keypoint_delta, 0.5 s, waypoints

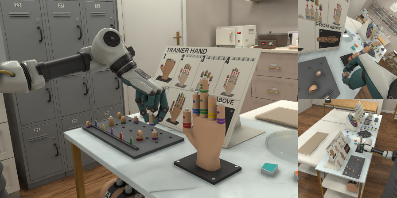R -2 227 707, 1 100 0, 95 -1 -32, 10, tips 15 33 124, 23 58 125, 6 59 125, -10 43 56, -22 42 51. Base. Camera 331, -1 24 97, 100 5 0

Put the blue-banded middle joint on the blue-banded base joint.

R544441470512501486493501516t501512497i499493498m500493498r500500500l501499500 B500500500
